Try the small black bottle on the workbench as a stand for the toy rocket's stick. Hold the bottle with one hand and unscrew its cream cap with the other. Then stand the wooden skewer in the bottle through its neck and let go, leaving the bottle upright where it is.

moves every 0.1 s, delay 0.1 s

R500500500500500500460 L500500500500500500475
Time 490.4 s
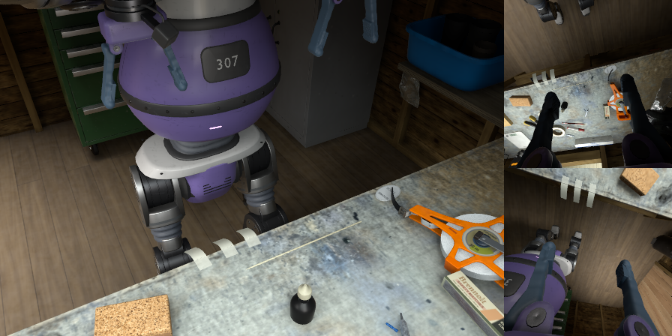C540 R460586400500600500411500454100e380544398 L540578426500600500589500546100e589518490

R501500499500508500460 L499502498500499501500
R503501498500521500460 L499505495500496503500
R507503495500534500466 L498510490500492506500
R510504492500545500500e508494498 L496515484500488510500
R513506489500550500500e511493497 L494519479500484514500
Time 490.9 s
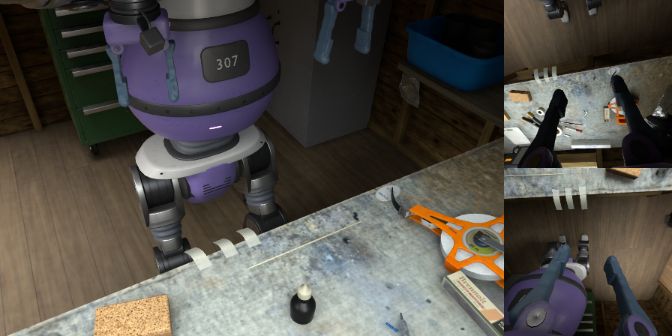C540 R462587398500600500400500501042e383542398 L539582422491600500582508556075e590522487

R517507486500551500500e515494495 L494522476500482515500
R520509484500551500500e519495494 L494524475500481516500
R522510483499552500500e520495494 L493524474499480516500
R523509483499552500500e522496494 L494523474499480516500
R523509483500552499500e522496495 L494523474499481516500
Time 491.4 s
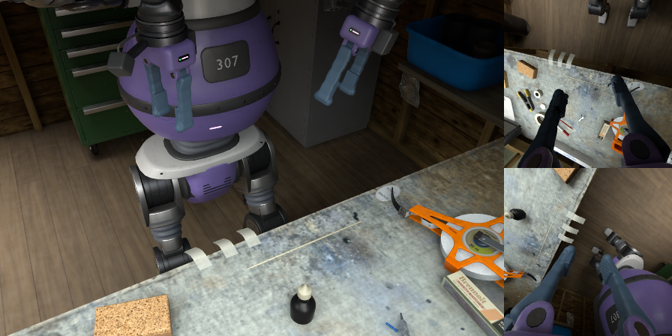C540 R473592389499600500446500584042e394539394 L535595408463593492551528581075e594534483

R523510482500551499500 L494523473499481516500
R522510482499551500500 L494523473499480516500
R522510482499551500500 L494523474499480517500
R523509482499551499500 L494522474499481517500
R523509482499552499500e525496498 L494522473500480516500
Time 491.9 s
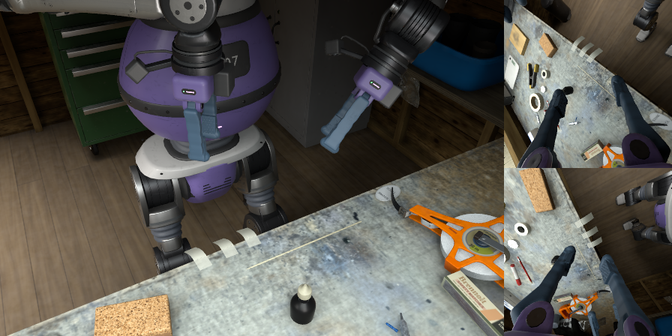C540 R486598379500600500541500591042e407539392 L532607393443578474508537593075e596550479

R523510482500552500500e526496499 L494523473500480516500
R523509482500551500500e526499500 L494523473499480516500
R522510483499551500500e526501500 L495522473499480516500
R522510483499552500500e526501501 L495521473499480516500
R523509483499552499500 L495522473499481516500
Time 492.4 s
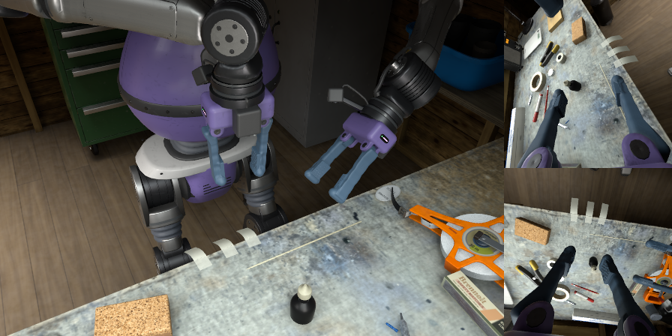C540 R498603369499600500599501515042e422538392 L529620378436559451462532587075e595565476

R523510482499551499500 L495523473499481516500
R523510482500551500500 L495522473499480516500
R522509483500551500500 L495522473499480516500
R520508484499552500500 L496522473499480516500
R517508486499552500500 L496521475499481515500
